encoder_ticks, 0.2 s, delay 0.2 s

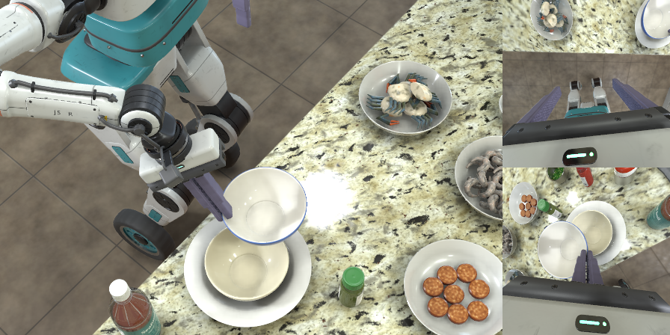R joints -14 117 14 113 105 -57 84, 477 -377 145, 40 6 -92, -73 -59 -35, 3. L joints 129 3 -88 75 -52 102 -103, 371 -42 309, 0 0 -100, 0 -100 0, 128. Torso joints 338. Camera 857 -807 1188, -31 43 -85, 86 51 -5
1889,3383,2212,3339,3241,1403,3009,3,3518,2083,1043,2905,1453,3212,878,128,338

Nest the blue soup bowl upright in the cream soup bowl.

1946,3349,2147,3316,3198,1378,3058,1,3519,2084,1043,2907,1453,3212,878,128,339
